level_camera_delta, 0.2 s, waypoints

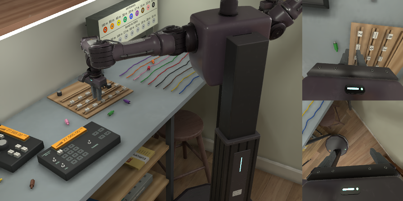R 586 708 1844, 0 100 0, 95 0 31, 110. L -288 954 1563, -2 100 4, -77 -4 64, 23. Base. Camera 1038, -1 53 85, 100 3 0

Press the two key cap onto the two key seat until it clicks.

R500500500500500500500 L512507540497500499500 B500500500
